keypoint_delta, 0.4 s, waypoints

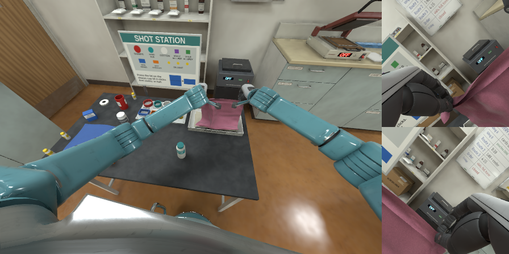R 252 416 506, 5 93 37, 12 -37 92, 0, tips 18 44 122, 21 56 123, 4 45 124. L 56 424 527, 4 93 37, -13 37 -92, 0, tips 15 -54 122, 21 -63 125, 4 -60 123. Base. Camera 607, 0 78 63, 100 0 0

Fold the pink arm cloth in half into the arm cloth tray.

R502525516501497509501496508t502525486i499485493m500491494 L502524521501498509501497508t505472484i498522491m501505498 B500500500
